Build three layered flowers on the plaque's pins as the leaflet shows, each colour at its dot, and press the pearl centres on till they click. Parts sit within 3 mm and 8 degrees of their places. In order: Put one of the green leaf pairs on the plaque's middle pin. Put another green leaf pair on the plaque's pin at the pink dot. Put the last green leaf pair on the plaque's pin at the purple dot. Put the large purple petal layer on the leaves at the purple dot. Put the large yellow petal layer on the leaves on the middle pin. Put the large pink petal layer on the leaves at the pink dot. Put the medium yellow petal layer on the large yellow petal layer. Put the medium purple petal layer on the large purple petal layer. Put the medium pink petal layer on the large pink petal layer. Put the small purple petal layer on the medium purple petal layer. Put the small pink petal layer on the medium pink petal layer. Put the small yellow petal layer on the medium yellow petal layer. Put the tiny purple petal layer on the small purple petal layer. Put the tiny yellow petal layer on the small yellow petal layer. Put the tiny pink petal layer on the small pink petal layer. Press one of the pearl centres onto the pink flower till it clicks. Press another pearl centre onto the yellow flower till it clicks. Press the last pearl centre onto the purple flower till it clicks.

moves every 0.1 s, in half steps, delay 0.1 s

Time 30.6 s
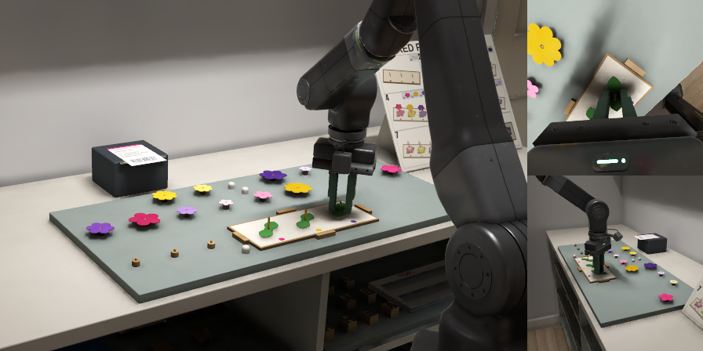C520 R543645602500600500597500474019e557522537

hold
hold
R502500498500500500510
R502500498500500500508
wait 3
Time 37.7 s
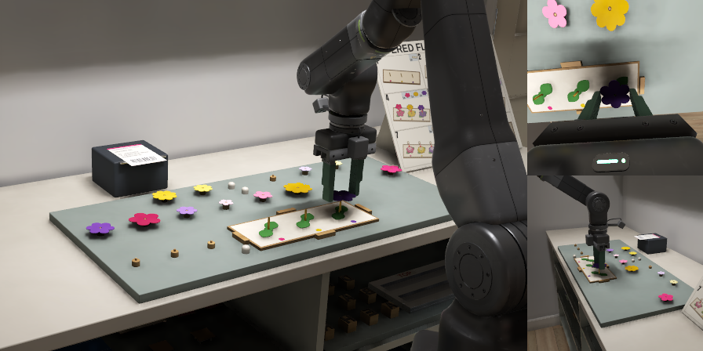C520 R543638602500600500582500557052e559519533

R502506496
R502510498
R500512498
R500516498
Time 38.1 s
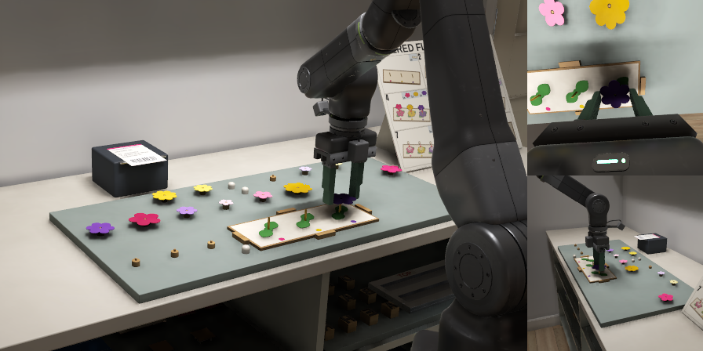C520 R543640602500600500582500557052e559520534

R500520498
R502518498
R502514498
R500510498
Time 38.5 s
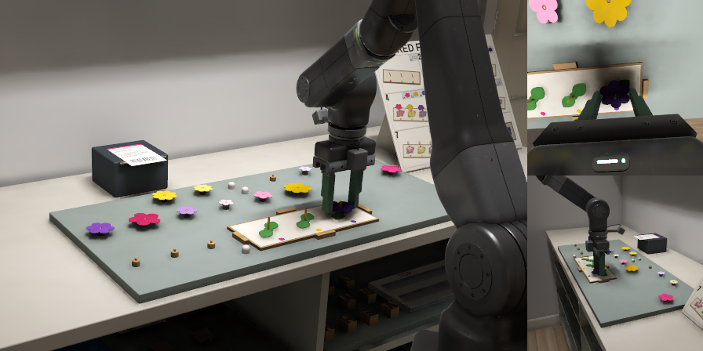C520 R543644602500600500582500557052e557521536

R500506498
hold
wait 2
R500498498500498500510
R500498498500498500509
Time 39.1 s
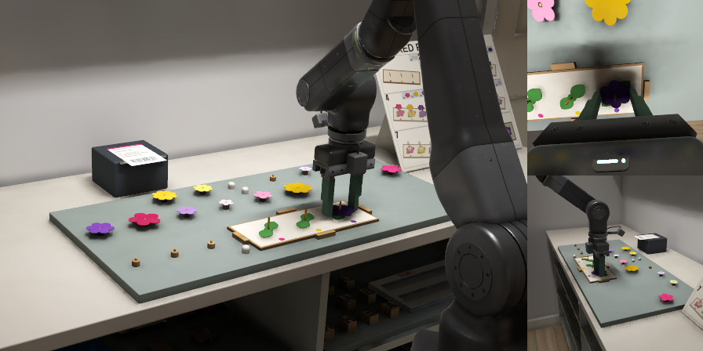C520 R543645602500600500582500557052e557522537

hold
hold
R502496498500500500506
R502486498
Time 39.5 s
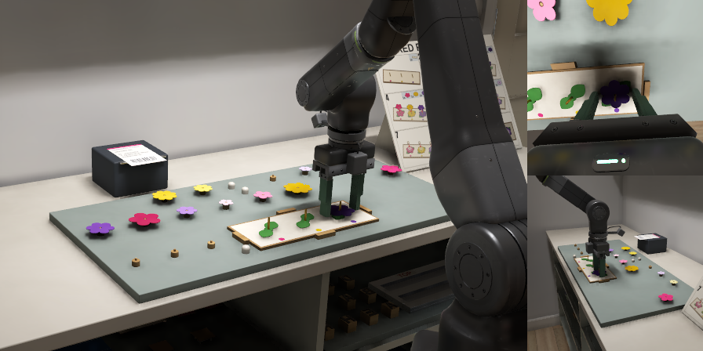C520 R543645602500600500582500558061e557522537

R500472500
R493460509500494500500
R486456519500486500500
R473470539500480500500
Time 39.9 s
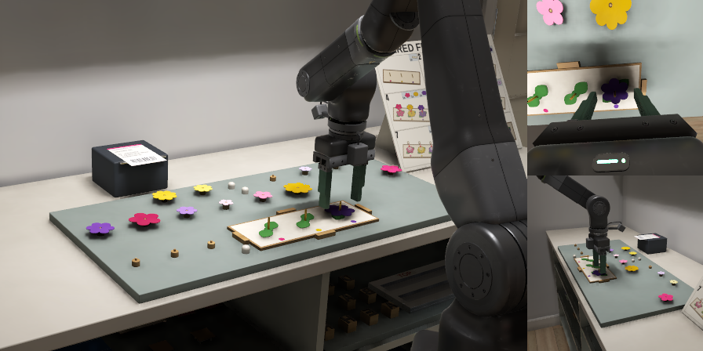C520 R543640603500600500580500559068e558520535

R461490558500478500500
R452500571500478500500
R449500575502478500500
R454502568502478502500
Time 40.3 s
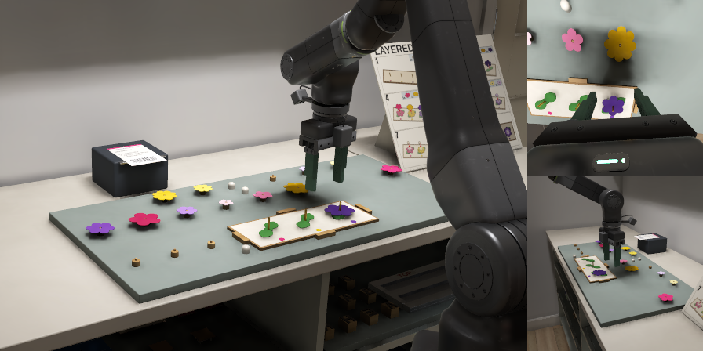C520 R534636615500600499570500571068e554525541

R461506560500478502500
R474508543500480500500
R482510526502484500500
R491508511502490500500
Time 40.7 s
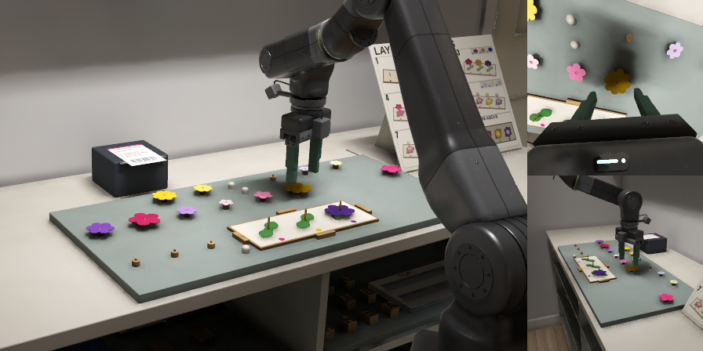C520 R526638628500600499557500582068e548534550

R498506502
hold
hold
hold
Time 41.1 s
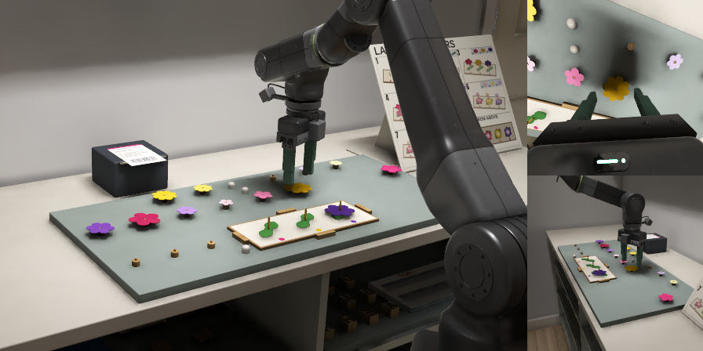C520 R524639630501600500554500584068e547536551

R502510500
R502522500
R502526500
R500520498
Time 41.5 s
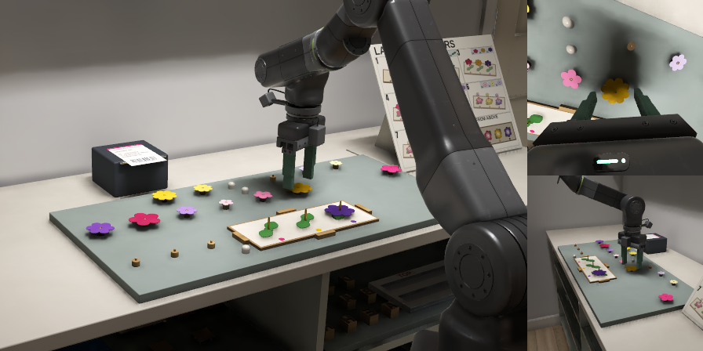C520 R525643630501600500554500584068e547537552

R500512498
R502504498
R502500498
hold
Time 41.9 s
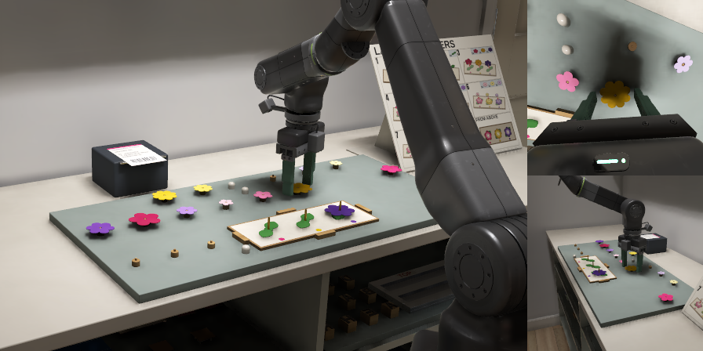C520 R525645630500600500554500584068e546539554

R500498498500500502483
hold
R502496498500500500500
hold
hold
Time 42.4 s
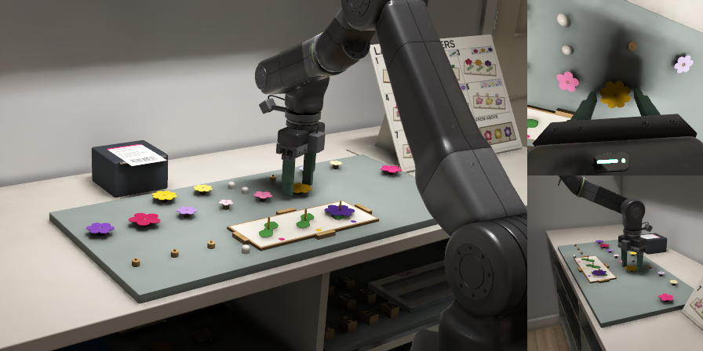C520 R524645630500600500554500584067e546539554

hold
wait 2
R502490498
R502480496
R501470488
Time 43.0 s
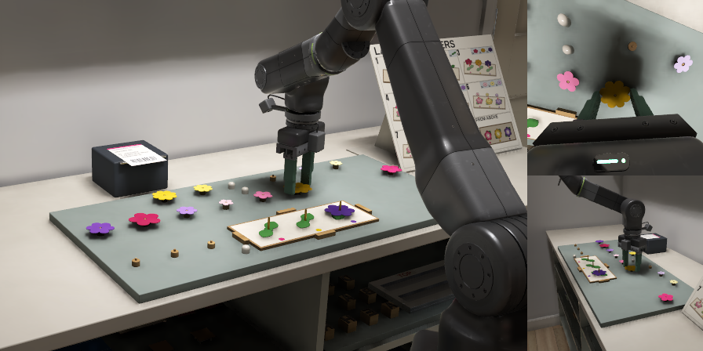C520 R524645630500600500554500584054e546538553

R502464474
R502464454
R504472433
R503484419
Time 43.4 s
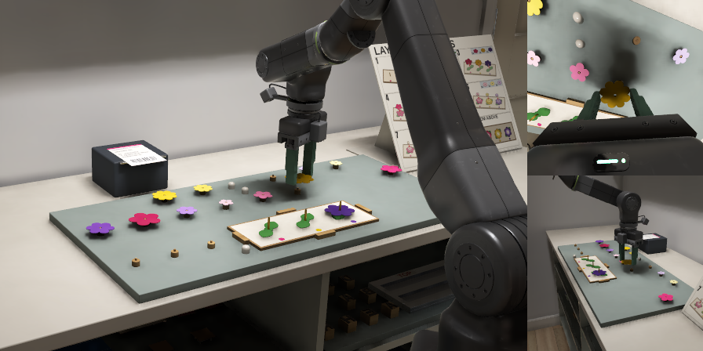C520 R525638625500600500554500584054e548533548

R504494413
R504498411
R504498411
R503500419
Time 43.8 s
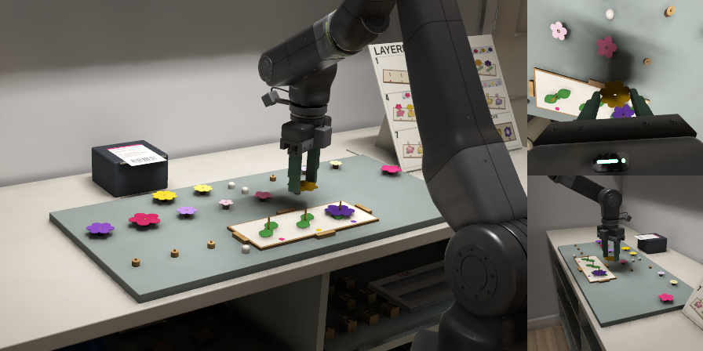C520 R525636607500600500554500584054e551523536

R504502431
R504504451
R501504470
R501502484
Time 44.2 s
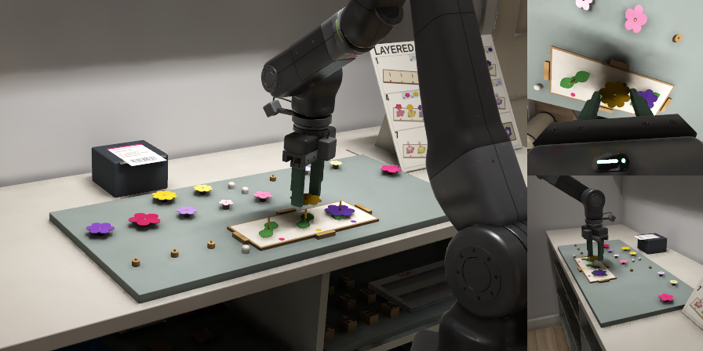C520 R526637592500600500554500584054e553518527

R501502492
hold
R500500498
hold
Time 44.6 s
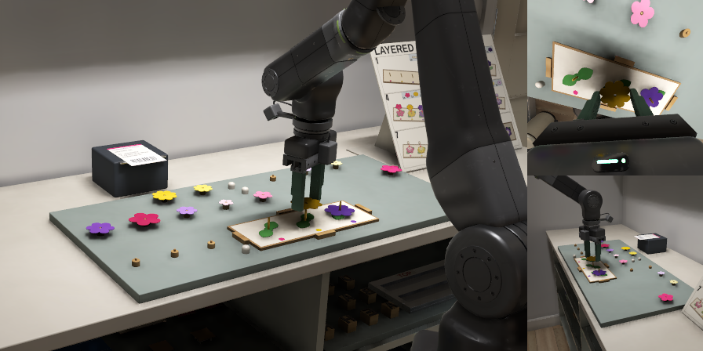C520 R526638590500600500554500584054e553518526

hold
R502502498
R502506498
R502510498500498500500
R500512498
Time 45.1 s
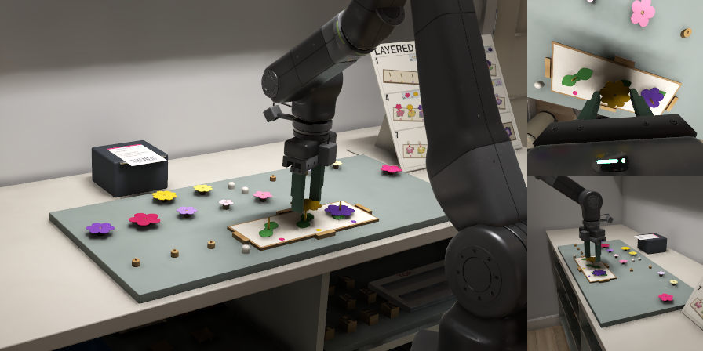C520 R526639590500600500554500584054e552518526

R500516498
R500518498
R502518498
R502516498
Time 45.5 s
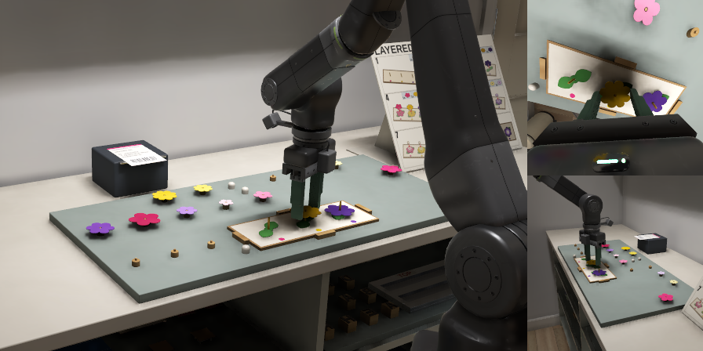C520 R526642590500600500553500585054e551519528

R500510498
R500504498
hold
hold
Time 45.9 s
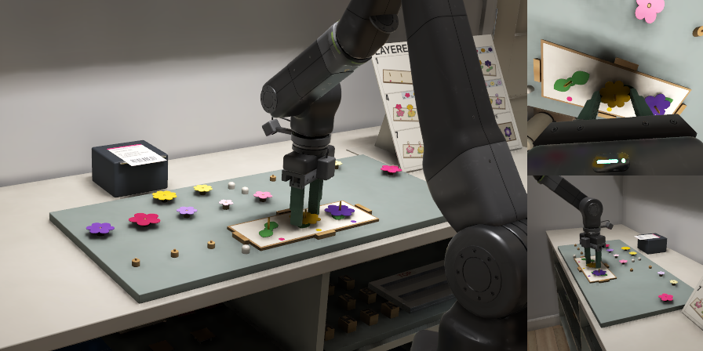C520 R526645590500600500553500585054e550520530

hold
R502498498500500500509
hold
hold
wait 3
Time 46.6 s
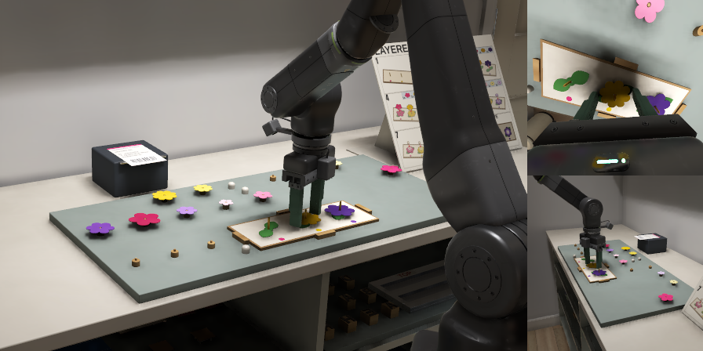C520 R526645590500600500553500585063e550520530

R500492498500500500504
R500480498
R494466497
R482456496502502500500
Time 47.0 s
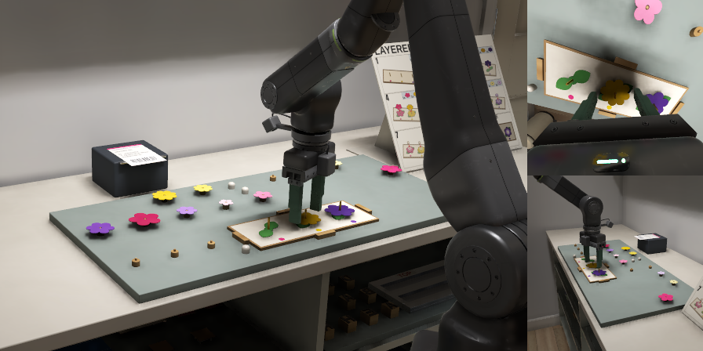C520 R526642590500600499553500585067e551520529

R459462494
R435480490500502500500
R415496490500504500500
R400500487
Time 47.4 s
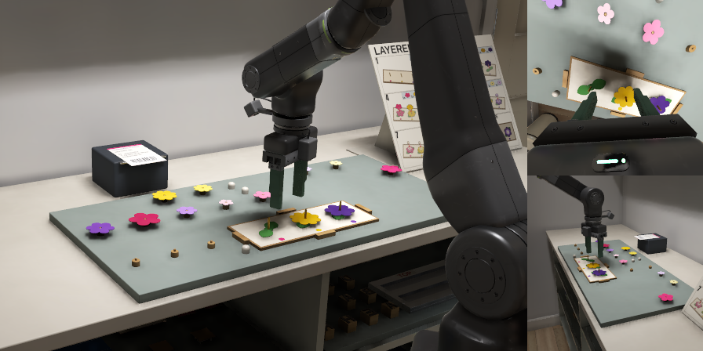C520 R515636589500600500554500584067e549519525

R394500486500502502500
R394498486500504502500
R396498487
R396498487500502500500
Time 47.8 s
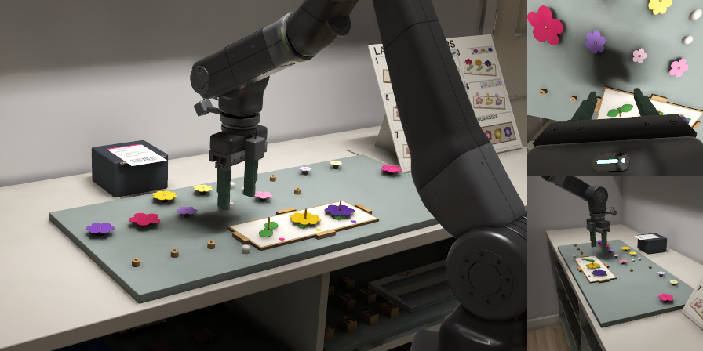C520 R492636586500600500557500582067e538523525

R396498485500502500500
R396498485500504502500
R402500487
R413504490500502502500
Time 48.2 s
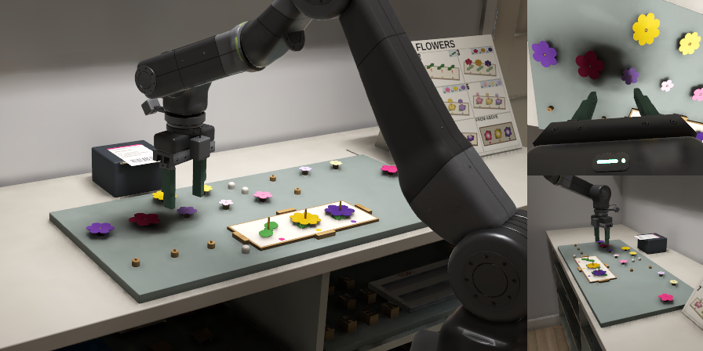C520 R469636583500600500559500581067e526531525

R433508492500502500500
R457510494500502500500
R475510494500502502500
R492506497
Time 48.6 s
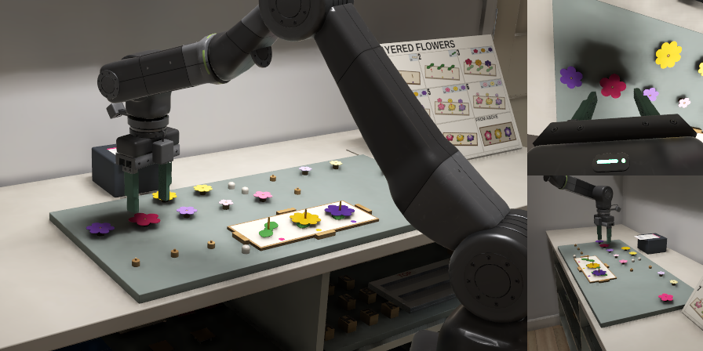C520 R456638582501600500560500580067e517538525

R498504498
hold
hold
hold
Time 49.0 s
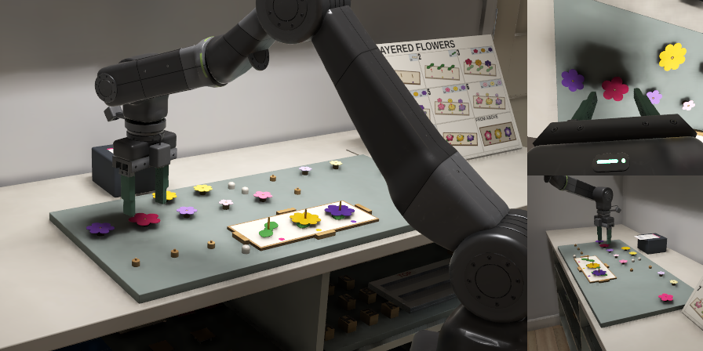C520 R455640582500600500560500580067e516539525

R502510500
R502522500
R502524498
R502520498
R502512498
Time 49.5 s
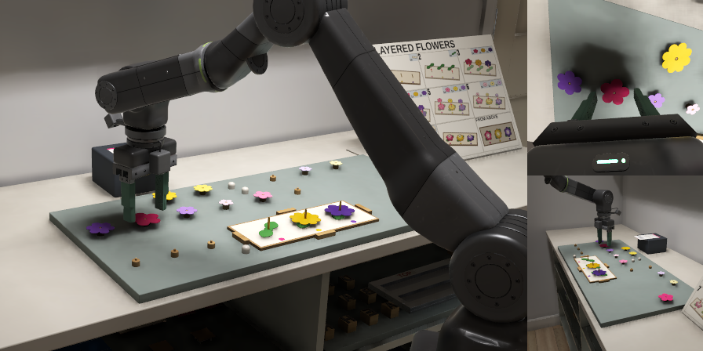C520 R455643582500600500560500580067e515540526

R502506498
hold
hold
R502498500500500500484
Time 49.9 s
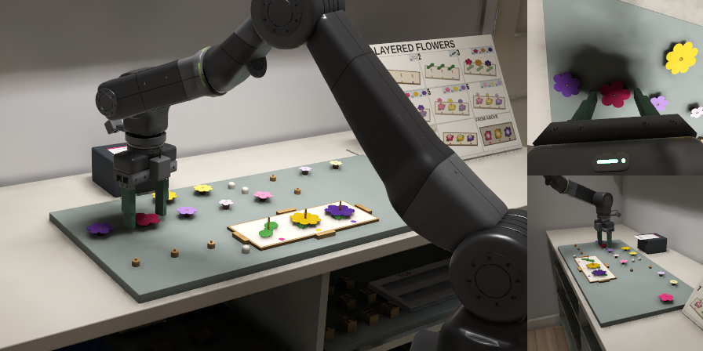C520 R455645582500600500560500580067e514541526

hold
hold
R500498498
hold
hold
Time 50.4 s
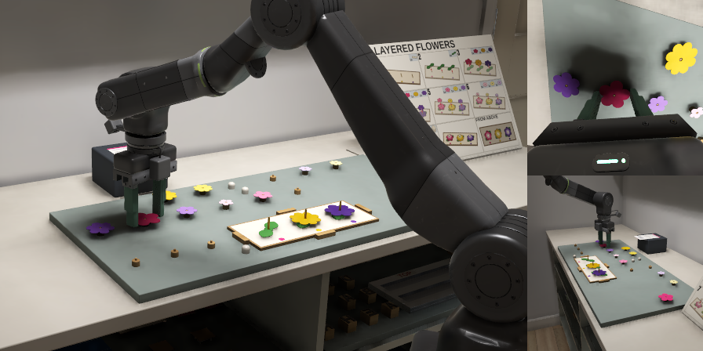C520 R455645582500600500560500580054e514541526

R502498498
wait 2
R502490498
R504480498
R512468499
R526464498
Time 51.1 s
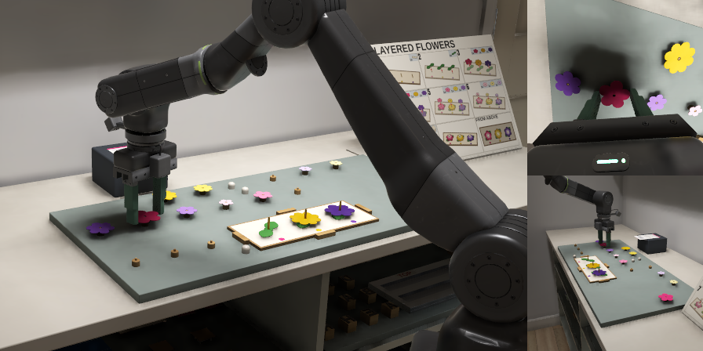C520 R455644582500600500560500580054e515540526

R552466495
R574472493
R588484492
R594494491
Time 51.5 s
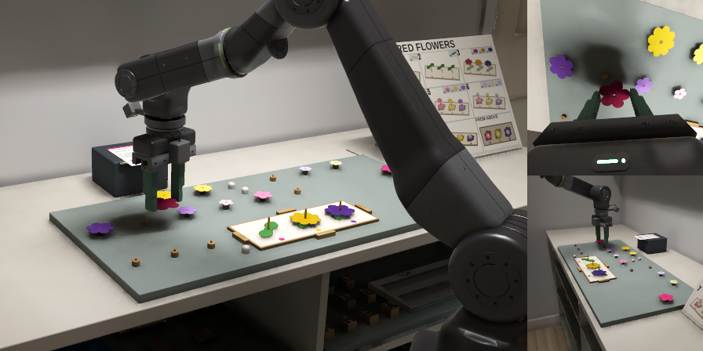C520 R465637581500600500560500580054e523532524

R598498493
R598498493
R598498491
R596498491
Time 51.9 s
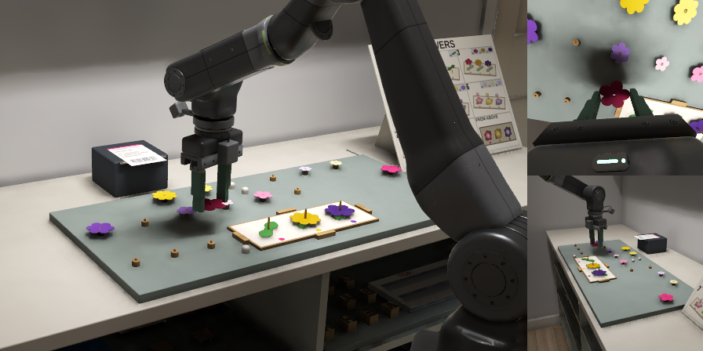C520 R486636580500600500560500580054e535524522

R586500492
R574502493
R554504495
R534504497
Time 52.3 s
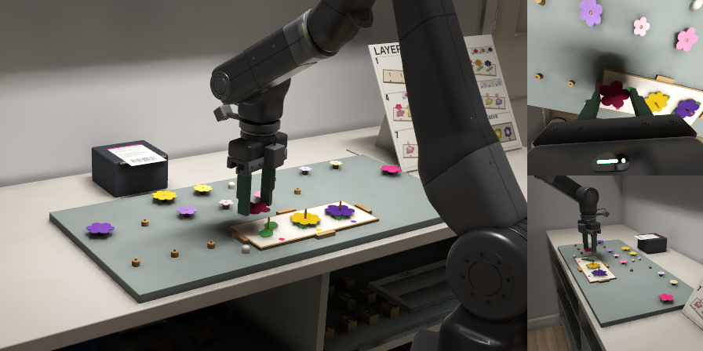C520 R505637579500600500560500580054e544518520

R516504499
hold
R502500498
hold
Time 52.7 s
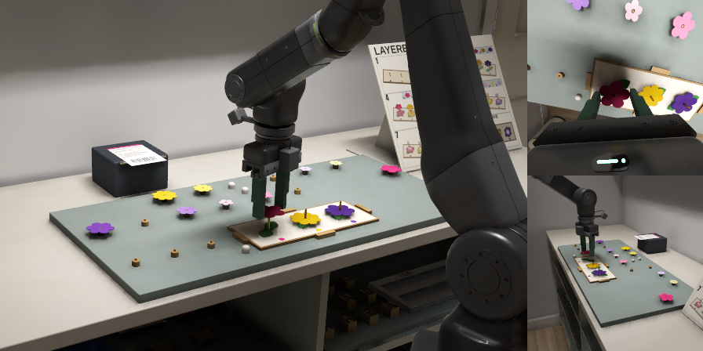C520 R509638579500600500560500580054e546518520

hold
R502502498
R502506498
R502510498
R502512498
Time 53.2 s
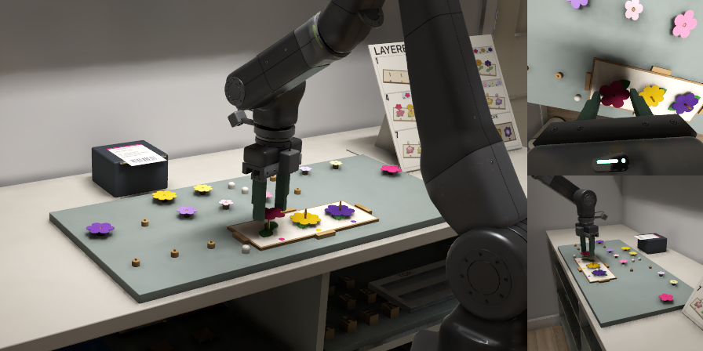C520 R510639579500600500560500580054e546518520

R500516500
R500520500
R502520498
R502516498
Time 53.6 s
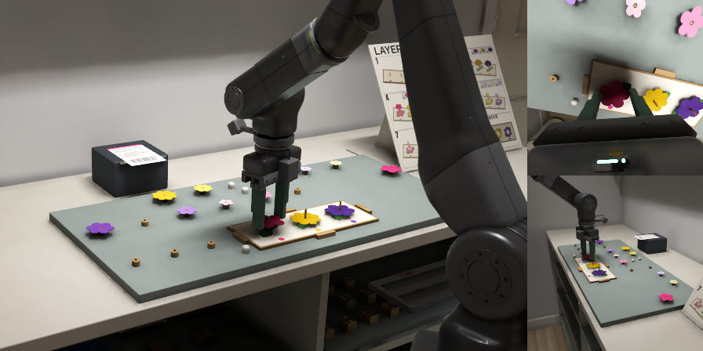C520 R510643579500600500560500580054e544519522

R502508498
R502504498
hold
hold
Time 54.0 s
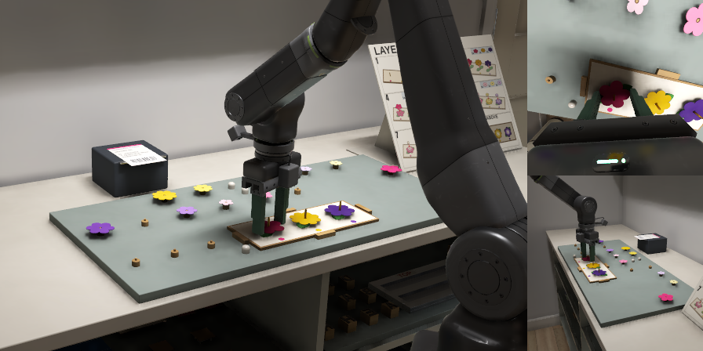C520 R510645579500600500560500580054e543520523

hold
R500498498500500500509
hold
hold
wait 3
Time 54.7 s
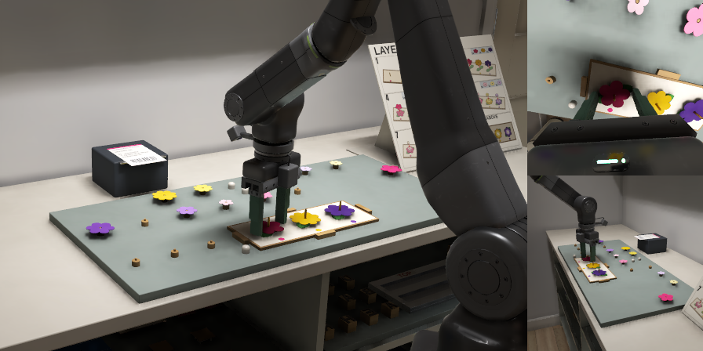C520 R509645579500600500560500580063e543520523

R502492498
R502480498
R496466502
R485454509500498500500
R468462519500496500496
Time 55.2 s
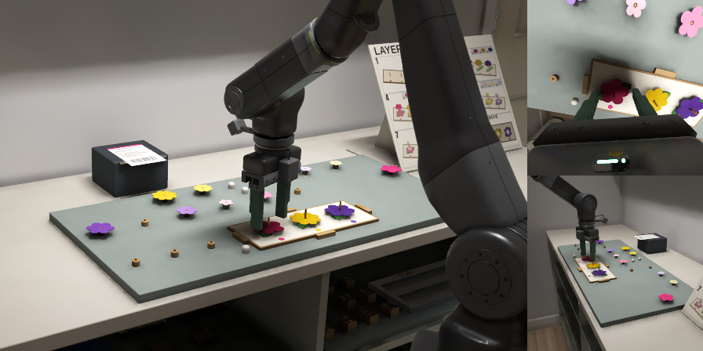C520 R509641579500600500560500580063e545519522

R447480533
R428496547500498500500
R417500554500496500500
R415500556
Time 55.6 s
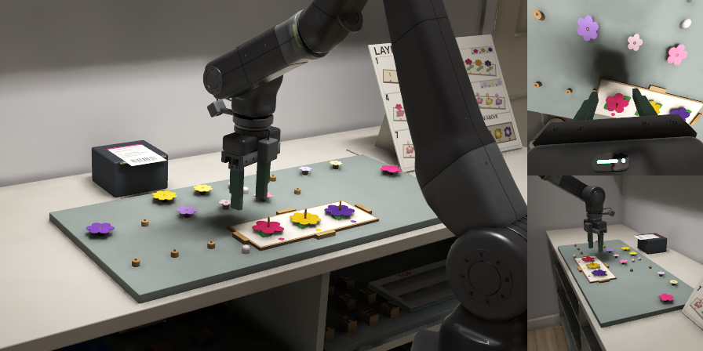C520 R498636586500600499558500581063e540522525

R415498556502498502500
R415498556502498502500
R413498556500496502500
R418502552
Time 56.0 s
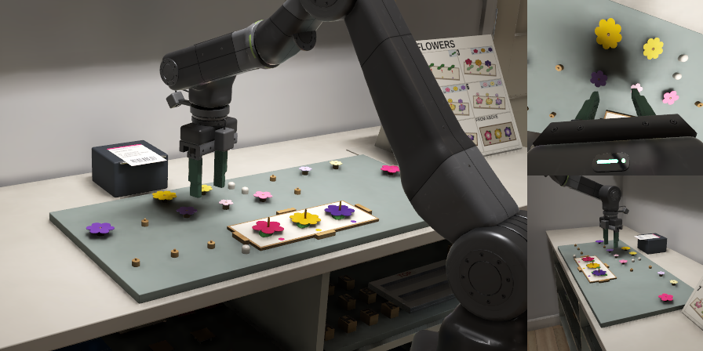C520 R479636599500600500557500582059e528534533

R428504545502498500500
R445506535502496500500
R464508523
R481508512
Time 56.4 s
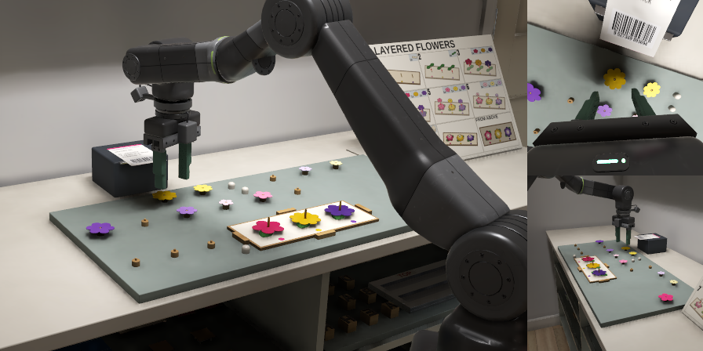C520 R463637609501600500554500584059e517548541

R492506505
R498504500
hold
hold
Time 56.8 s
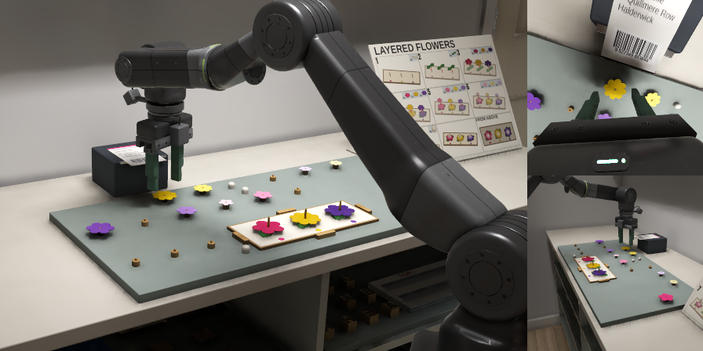C520 R460639611501600500554500584059e515552542

R502510498
R502524498
R502526498
R502518498
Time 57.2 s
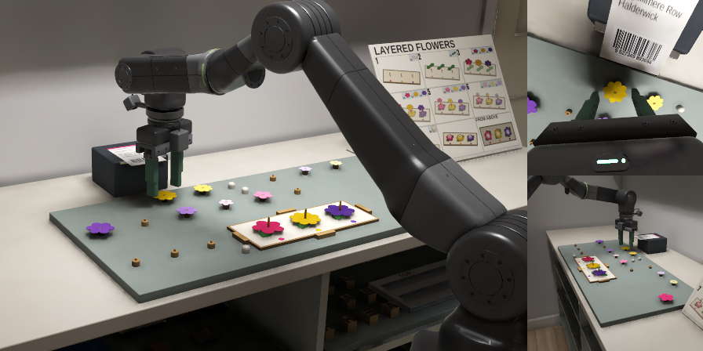C520 R460643611500600500554500584059e515553543

R502512498
R502506498
hold
hold
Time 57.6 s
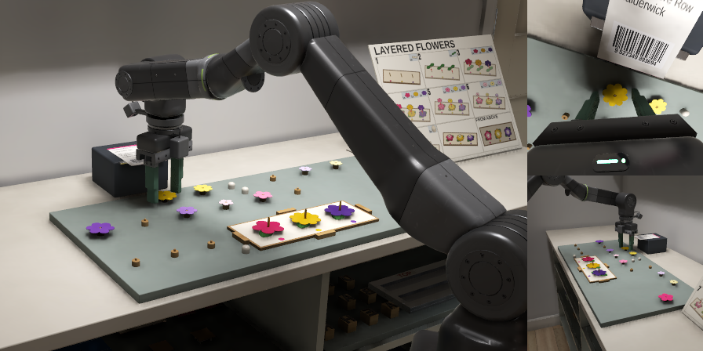C520 R460645611500600500554500584059e514554543

R500498498500500500483
hold
hold
hold
hold
